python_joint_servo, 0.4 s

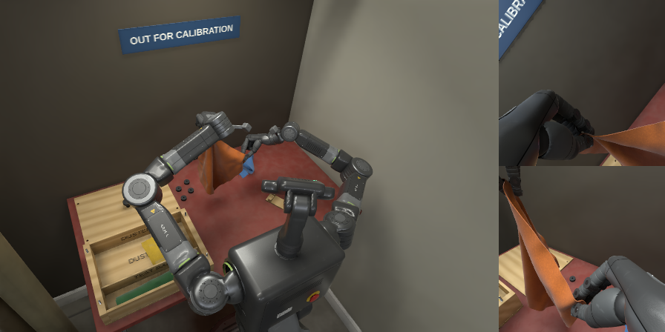R joints 79 58 -65 97 104 -53 29, 519 -169 1118, -13 63 -77, 96 28 7, 0, tips 14 38 126, 24 49 125, 6 50 127, -10 43 56, -22 41 51. L joints 111 14 -77 87 58 -85 52, 555 -20 1261, 34 9 -94, -91 29 -30, 0, tips 17 -41 125, 25 -51 126, 5 -47 126, -10 -43 56, -22 -42 51. Torso joints 323. Base. Camera -318 369 2026, 59 -41 -69, -49 -87 9
right.servo_j([1.387, 1.012, -1.136, 1.696, 1.812, -0.928, 0.514])
right.gripper.move(0.000)
right.move_thumb(0.014, 0.038, 0.126)
right.move_index(0.024, 0.049, 0.125)
right.move_middle(0.006, 0.050, 0.127)
right.move_ring(-0.010, 0.043, 0.056)
right.move_little(-0.022, 0.041, 0.051)
left.servo_j([1.937, 0.250, -1.346, 1.520, 1.009, -1.484, 0.908])
left.gripper.move(0.000)
left.move_thumb(0.017, -0.041, 0.125)
left.move_index(0.025, -0.051, 0.126)
left.move_middle(0.005, -0.047, 0.126)
left.move_ring(-0.010, -0.043, 0.056)
left.move_little(-0.022, -0.042, 0.051)
torso.move(0.323)
base.move(0.000, 0.000, 0.000)

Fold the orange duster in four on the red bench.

right.servo_j([1.497, 0.958, -1.172, 1.654, 1.662, -1.032, 0.525])
right.move_thumb(0.017, 0.059, 0.118)
right.move_index(0.022, 0.043, 0.123)
right.move_middle(0.005, 0.040, 0.121)
right.move_little(-0.021, 0.041, 0.051)
left.servo_j([1.924, 0.276, -1.378, 1.490, 1.046, -1.439, 0.863])
left.move_thumb(0.016, -0.059, 0.119)
left.move_index(0.021, -0.043, 0.123)
left.move_middle(0.005, -0.040, 0.121)
left.move_ring(-0.011, -0.043, 0.056)
left.move_little(-0.021, -0.042, 0.051)
torso.move(0.320)
